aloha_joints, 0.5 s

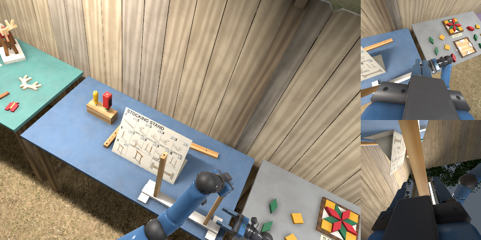R joints 35 34 80 100 -111 116, 569 -311 190, 22 98 0, -98 22 1, 66. L joints -44 83 72 -1 -110 1, 579 -260 483, 52 -48 -71, -67 -74 0, 6. Torso joints 492. Base. Camera -49 -55 1544, 64 5 -77, 25 -96 15
[-0.768, 1.448, 1.262, -0.022, -1.923, 0.016, 0.07, 0.619, 0.593, 1.392, 1.741, -1.931, 2.024, 0.70, 0.492, 0.000, 0.000, 0.000]

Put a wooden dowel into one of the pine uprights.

[-0.769, 1.426, 1.283, -0.023, -1.934, 0.015, 0.00, 0.619, 0.593, 1.392, 1.741, -1.931, 2.024, 0.70, 0.492, 0.000, 0.000, 0.000]
